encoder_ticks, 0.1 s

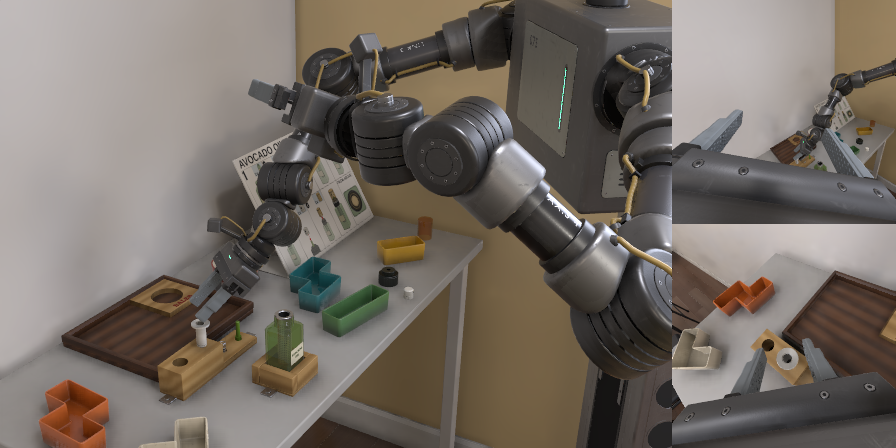R joints 76 17 -124 75 -14 -36 -54, 694 -132 892, 70 15 -70, 20 -98 0, 51. L joints 51 59 -18 111 -48 27 -123, 538 248 1374, 35 -93 -7, -86 -29 -41, 110. Torso joints 874. Camera 624 1218 1646, -12 -91 -40, -99 13 1
2909,2244,637,2898,1890,1640,1430,51,2624,2717,1839,3314,1504,2350,650,110,874

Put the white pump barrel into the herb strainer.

2906,2242,636,2893,1893,1642,1429,51,2624,2717,1839,3314,1504,2350,650,110,874
